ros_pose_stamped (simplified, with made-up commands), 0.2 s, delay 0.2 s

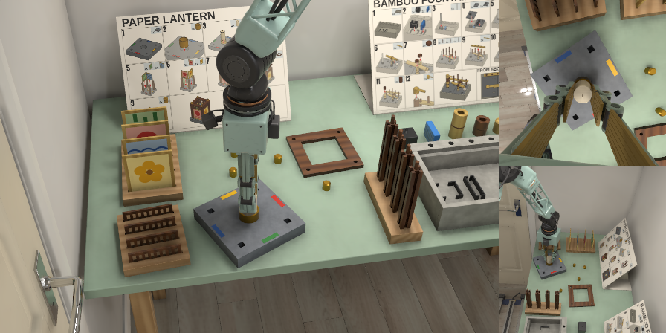R 633 -392 90, 0 0 -100, -26 -97 0, 33. Base. Camera 774 563 1019, -11 -74 -66, -99 16 -1
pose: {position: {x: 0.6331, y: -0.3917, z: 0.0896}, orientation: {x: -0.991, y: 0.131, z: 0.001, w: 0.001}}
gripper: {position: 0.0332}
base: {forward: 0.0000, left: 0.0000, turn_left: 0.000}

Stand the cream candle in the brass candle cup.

pose: {position: {x: 0.6330, y: -0.3914, z: 0.0878}, orientation: {x: -0.991, y: 0.131, z: 0.000, w: 0.001}}
gripper: {position: 0.0485}
base: {forward: -0.0001, left: 0.0000, turn_left: 0.000}
